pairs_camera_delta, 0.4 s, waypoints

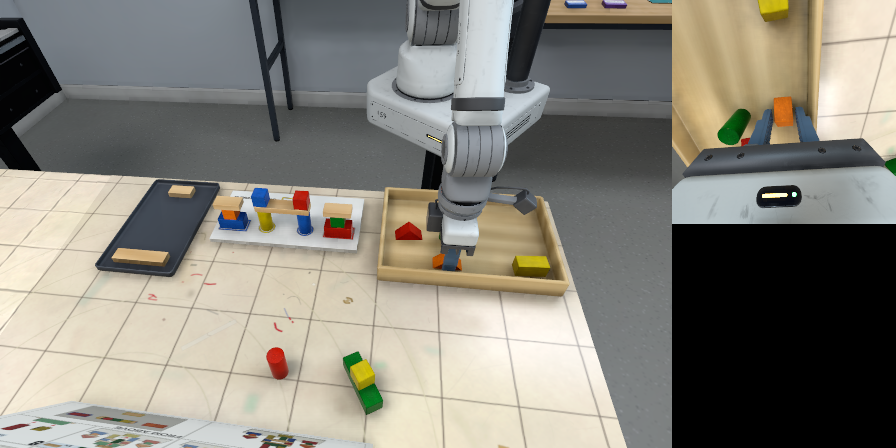R 191 59 697, 5 70 71, -14 71 -69, 33. Base. Camera 566, -4 -71 -71

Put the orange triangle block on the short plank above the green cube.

position x=+0 y=+0 z=+0 grip=-33 | base forward=+0 left=+0 turn_left=+0.0
